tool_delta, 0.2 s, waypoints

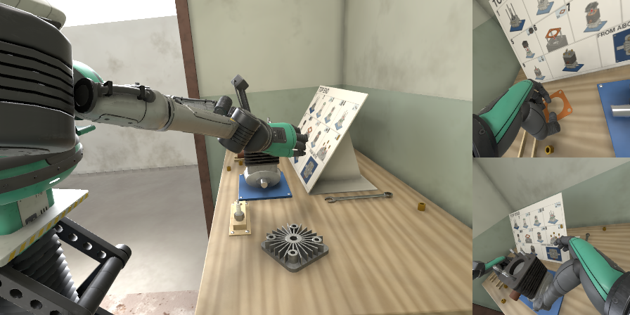R 74 177 658, -13 47 88, 99 0 14, 96, tips 15 -22 118, 21 115 119, 4 115 120, -12 116 117, -28 113 96. L 61 302 972, 8 99 -9, -91 3 -41, 11, tips 17 -28 106, 18 -65 108, 7 -43 74, -10 -40 66, -21 -39 59. Base. Camera 347, -3 30 95, 100 9 0

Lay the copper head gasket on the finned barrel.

R500500500t500500500i500500500m500500501r500500500l500500500 L498499502501498500501t500501500i500499500m500500500r500500500l500500500 B500500500
